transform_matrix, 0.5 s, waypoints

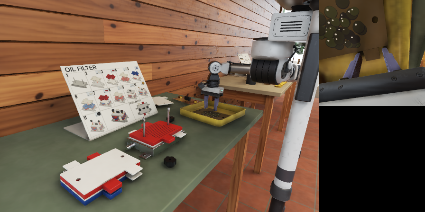R 531 -195 18, 1 0 -100, 99 -14 1, 50. Base. Camera 96 832 346, 59 -76 -29, -79 -62 2
matrix: 0.137 0.990 0.005 0.531 0.991 -0.137 -0.004 -0.195 -0.003 0.006 -1.000 0.018; gripper: 0.050
base: 0.000 0.000 0.000

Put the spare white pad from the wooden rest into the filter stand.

matrix: 0.173 0.985 0.003 0.554 0.985 -0.173 -0.003 -0.195 -0.002 0.004 -1.000 0.085
